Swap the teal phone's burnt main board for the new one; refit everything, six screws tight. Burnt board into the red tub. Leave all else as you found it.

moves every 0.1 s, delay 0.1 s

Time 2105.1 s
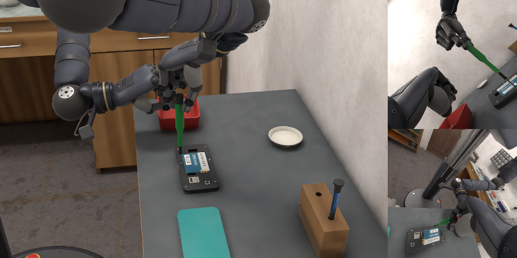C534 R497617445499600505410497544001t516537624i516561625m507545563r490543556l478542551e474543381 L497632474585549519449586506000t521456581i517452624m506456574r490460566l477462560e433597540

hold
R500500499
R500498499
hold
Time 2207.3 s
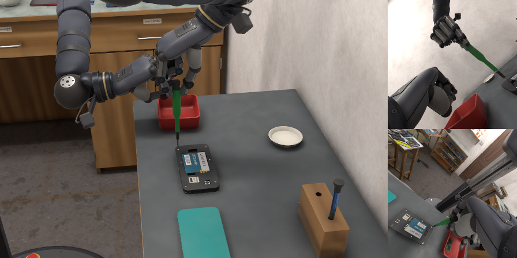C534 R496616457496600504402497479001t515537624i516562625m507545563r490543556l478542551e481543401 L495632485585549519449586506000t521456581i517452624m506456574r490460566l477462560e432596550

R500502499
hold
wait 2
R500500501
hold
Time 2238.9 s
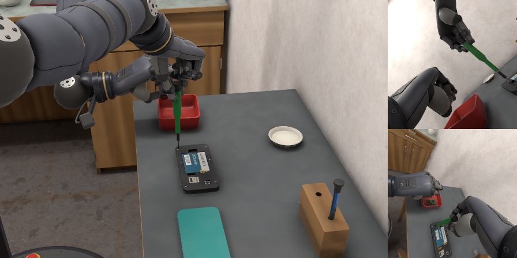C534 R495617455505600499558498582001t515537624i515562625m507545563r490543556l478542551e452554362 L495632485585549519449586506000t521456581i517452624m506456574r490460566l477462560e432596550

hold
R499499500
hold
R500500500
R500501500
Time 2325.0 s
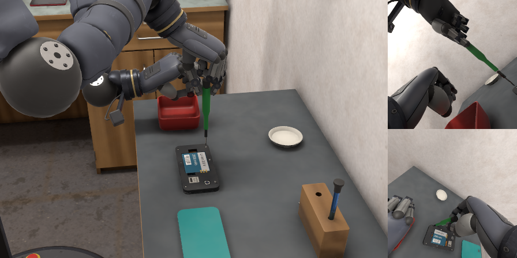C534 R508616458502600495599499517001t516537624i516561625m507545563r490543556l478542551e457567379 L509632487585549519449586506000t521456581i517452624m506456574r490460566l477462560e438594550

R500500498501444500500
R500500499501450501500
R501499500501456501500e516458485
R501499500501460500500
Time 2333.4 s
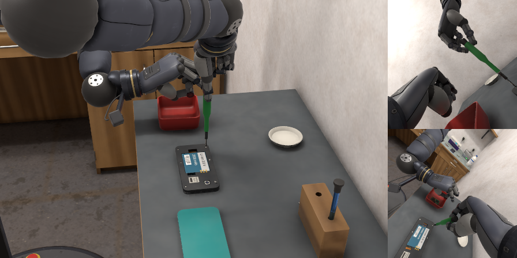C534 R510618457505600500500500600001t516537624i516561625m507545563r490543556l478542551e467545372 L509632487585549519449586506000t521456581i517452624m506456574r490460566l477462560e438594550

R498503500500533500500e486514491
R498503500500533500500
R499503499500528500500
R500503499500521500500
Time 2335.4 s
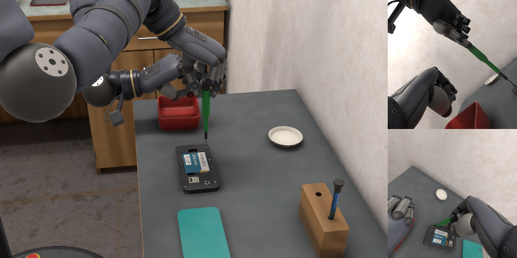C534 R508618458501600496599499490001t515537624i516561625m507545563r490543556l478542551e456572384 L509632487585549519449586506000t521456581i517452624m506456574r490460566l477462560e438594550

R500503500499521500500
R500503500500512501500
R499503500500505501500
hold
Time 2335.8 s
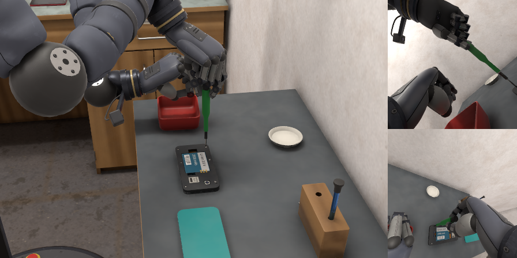C534 R508618458500600495593499464001t515537624i516561625m507545563r490543556l478542551e457576393 L509632487585549519449586506000t521456581i517452624m506456574r490460566l477462560e438594550

hold
R500501499
R500499500
R501497500
R501496500500498500500
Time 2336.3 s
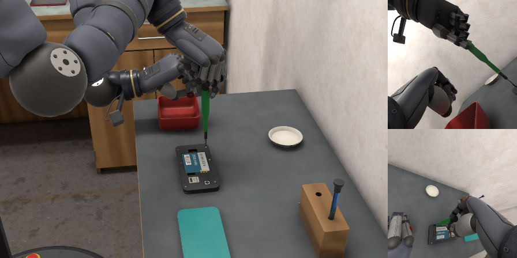C534 R508617458499600495593499464001t516536624i516561625m507545563r490543556l478542551e457576394 L509632487585549519449586506000t521456581i517452624m506456574r490460566l477462560e438594550

R500497500499488500500
R499499500499476500500
R500499499500462500500e499479462
R501500498500450500500
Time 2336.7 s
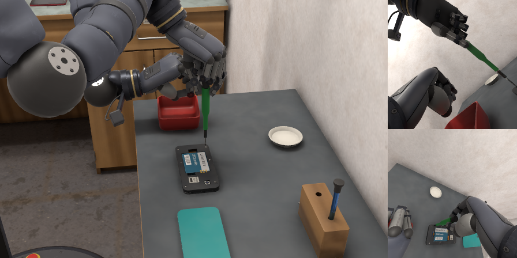C534 R508616458500600494598499481001t516536624i516561625m507545563r490543556l478542551e457574389 L509632487585549519449586506000t521456581i517452624m506456574r490460566l477462560e438594550

R500500498500444500500
R500500498501444501500e502463462
R500499499501450501500
R501499500501456500500e514459483
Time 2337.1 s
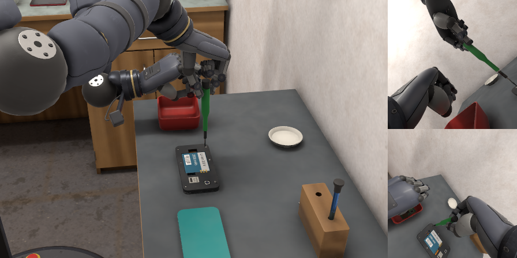C534 R508617457504600495578500563001t516536624i516561625m507545563r490543556l478542551e458557369 L509632486585549519449586506000t521456581i517452624m506456574r490460566l477462560e438594550

R501499500501460500500
R502498499501464500500
R502499499501466501500
R502499499501467501500
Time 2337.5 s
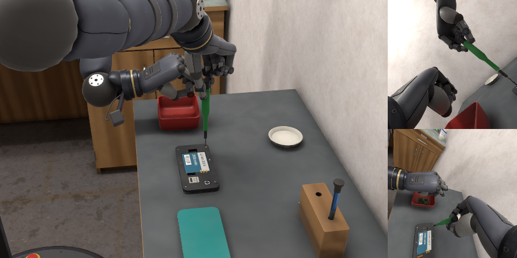C534 R509617457506600498537500593001t516536624i516561625m507545563r490543556l478542551e463546368 L509632487585549519449586506000t521456581i517452624m506456574r490460566l477462560e438594550

R501500500501465500500
R500500501500461500500e512504519
R500499502500458500500
R501499502501453500500
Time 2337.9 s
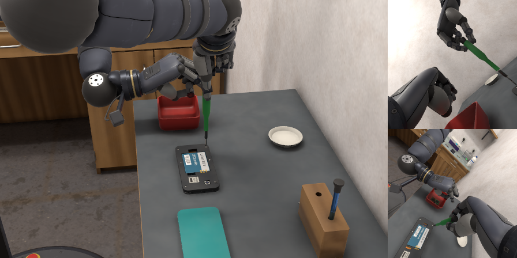C534 R509616457506600502478500598001t516536624i516561625m507545563r490543556l478542551e470545376 L509632487585549519449586506000t521456581i517452624m506456574r490460566l477462560e438594550

R501500501500447500500e523502544
R501500502500444500500
R501500502500443500500
R500500502499443500500e518493555
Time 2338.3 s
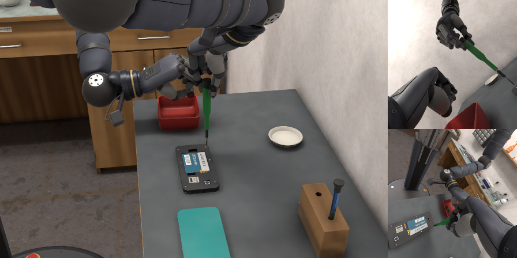C534 R510616458503600506422499563001t516536624i516561625m507545563r490543556l478542551e477545390 L509632487585549519449586506000t521456581i517452624m506456574r490460566l477462560e438594550

R500499501499445500500
R501499500499455500500
R501500500499468499500
R500501499499482499500
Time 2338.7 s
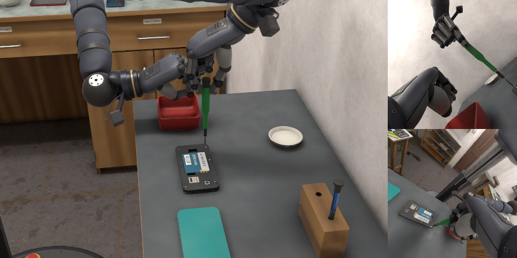C534 R509616459497600506401498486001t516536624i516561625m507545563r490543556l478542551e483543412 L509632487585549519449586506000t521456581i517452624m506456574r490460566l477462560e438595550

hold
R500501499
hold
R500501500
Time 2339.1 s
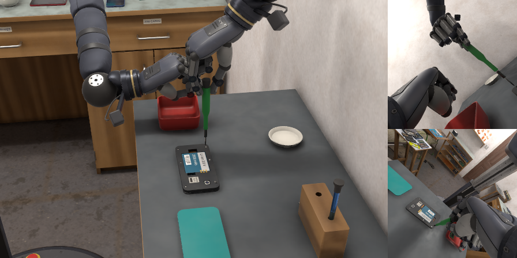C534 R509617458497600506403498476001t516536624i516561625m507545563r490543556l478542551e483543413 L509632487585549519449586506000t521456581i517452624m506456574r490460566l477462560e438595550

hold
hold
hold
R500501500
hold
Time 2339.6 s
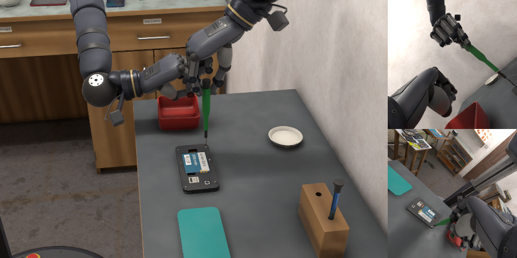C534 R509617458497600506403499476001t516536624i516561625m507545563r490543556l478542551e483543414 L509632487585549519449586506000t521456581i517452624m506456574r490460566l477462560e438595550

hold
R500500500
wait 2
R500501500
R500502500
R500502500
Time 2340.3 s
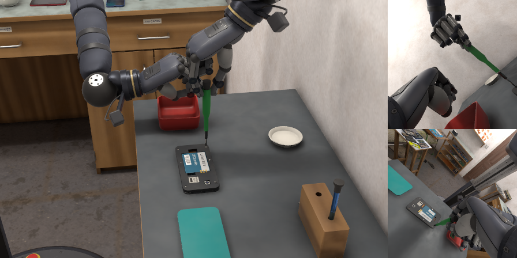C534 R510617458497600506403499476001t516536624i516561625m507545563r490543556l478542551e483543414 L509632487585549519449586506000t521456581i517452624m506456574r490460566l477462560e438595550

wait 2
R500502500
R500503500
hold
R500503500500501500500e501499502
R500503500500507500500e500499497
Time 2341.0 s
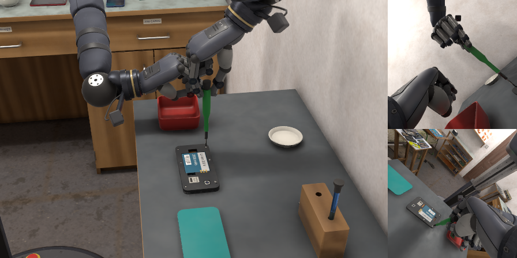C534 R510618458497600506403499476001t516537624i516561625m507545563r490543556l478542551e483544414 L509632487585549519449586506000t521456581i517452624m506456574r490460566l477462560e438595550

R500503500500514500500
R500503499500523500500
R500503498500530500500
R500503497500534500500
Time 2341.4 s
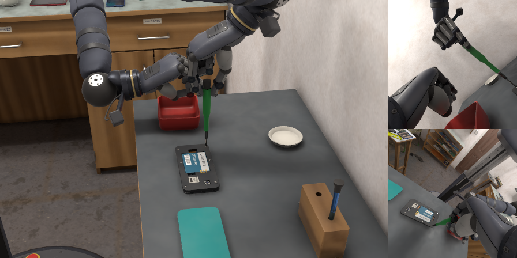C534 R510618459499600506400499501001t515537624i516561625m507545563r490543556l478542551e483544411 L509632487585549519449586506000t521456581i517452624m506456574r490460566l477462560e438594550

R500503498500535500500e493504468
R500503499500534500500
R500503499501534500500
R499503499501534500500
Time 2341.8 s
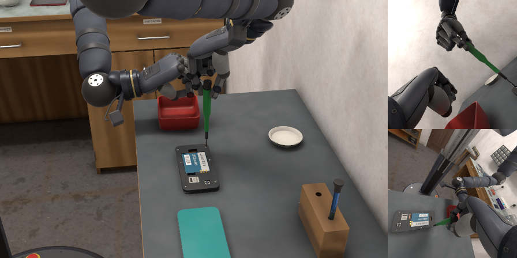C534 R510618458502600505416499554001t515537624i516561625m507545563r490543556l478542551e478546394 L509632487585549519449586506000t521456581i517452624m506456574r490460566l477462560e438594550

R499503498500533500500e487502468
R499503498500528500500
R499503499501520500500
R499503500501511500500
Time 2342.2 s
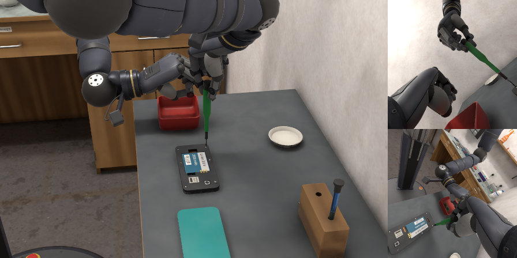C534 R510618458505600505444499583001t515537624i516561625m507545563r490543556l478542551e473547383 L509632487585549519449586506000t521456581i517452624m506456574r490460566l477462560e438594550

hold
hold
R500503499500507501500
R500503499500515501500
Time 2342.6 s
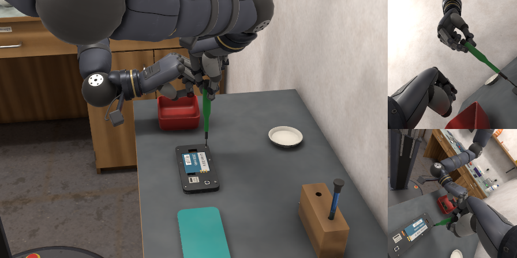C534 R510618458505600505447499585001t515537624i516561625m507545563r490543556l478542551e473547382 L509632487585549519449586506000t521456581i517452624m506456574r490460566l477462560e438594550

R499503499499524500500e491496482
R498503499499530500500
R499503498500533500500
R499503499500534500500e492489482
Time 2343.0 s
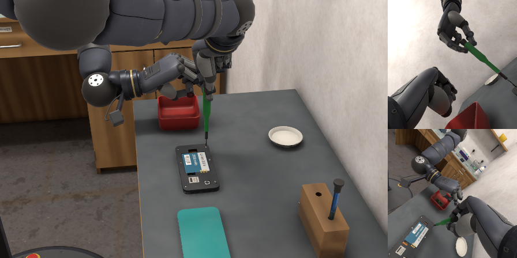C534 R509618458506600502482499598001t515537624i516561625m507545563r490543556l478542551e469545376 L509632487585549519449586506000t521456581i517452624m506456574r490460566l477462560e438594550

R499503499500534500500
R498504500500533500500e490502488
R497504501500533500500e482524490
R497503500500533500500e480532494
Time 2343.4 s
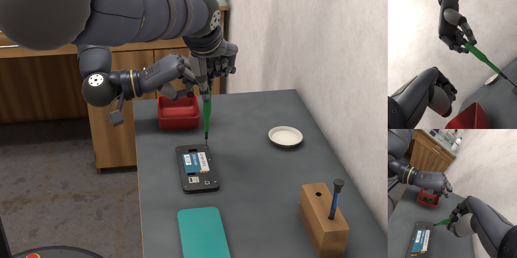C534 R509618458506600499535499594001t515537624i516561625m507545563r490543556l478542551e464545368 L509632487585549519449586506000t521456581i517452624m506456574r490460566l477462560e438594550

R499503498500528500500
R501503499500521500500
R501503500500512500500
R500503500500505500500
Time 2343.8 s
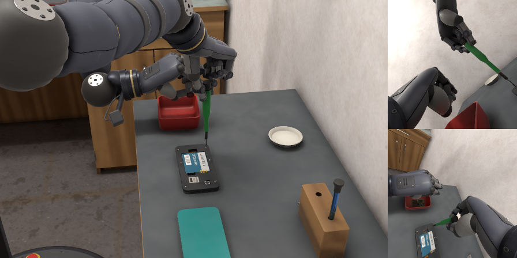C534 R509618457505600497562499579001t515537624i516561625m507545563r490543556l478542551e459552368 L509632487585549519449586506000t521456581i517452624m506456574r490460566l477462560e438595550

hold
hold
R499503500500507500500
R499503500500515500500
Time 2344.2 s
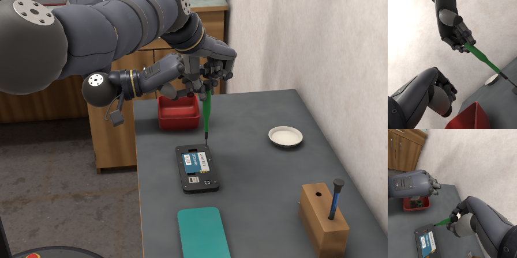C534 R509618457506600497564498577001t515537624i516561625m507545563r490543556l478542551e459554368 L509632487585549519449586506000t521456581i517452624m506456574r490460566l477462560e438595550

R499503501500524501500
R499503501499530501500
R499503500499534500500
R499503501500534500500e498523522
